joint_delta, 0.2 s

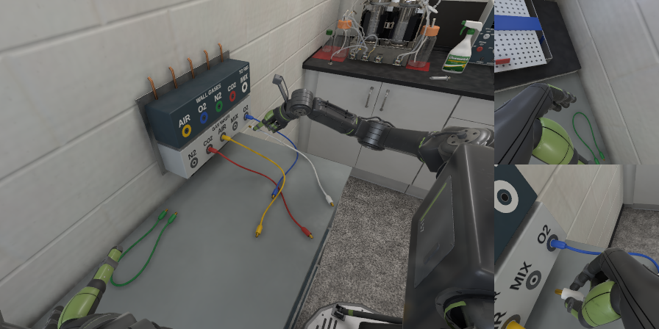R joints 49 44 -31 100 29 -90 131, 620 -323 172, 70 39 -60, 16 -90 -39, 1, tips 16 36 123, 17 59 126, 6 45 63, -11 43 56, -22 42 51. L joints 59 70 -23 110 -111 82 -49, 533 360 342, 69 -62 -37, -37 -74 56, 96, tips 15 12 123, 21 -106 124, 4 -106 125, -13 -107 122, -28 -104 102. Torso joints 417. Base. Camera 252 381 694, 38 -64 -66, -88 -48 -4

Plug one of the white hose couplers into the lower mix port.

R535455467421453518480499t506529486i505468483m500500500r500500500l501499500 L500501501501501500500500i500500500m500500500 B500500500
